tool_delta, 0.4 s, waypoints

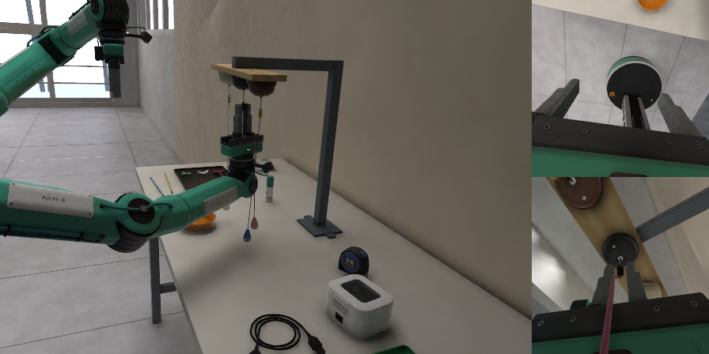R -51 169 1065, -2 -100 0, 75 -1 67, 17. L -404 149 1128, 0 100 0, 39 0 -92, 110. Camera 548, 2 32 95, 100 -5 0

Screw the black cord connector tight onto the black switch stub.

R500500500500500529483 L500500500500500500500
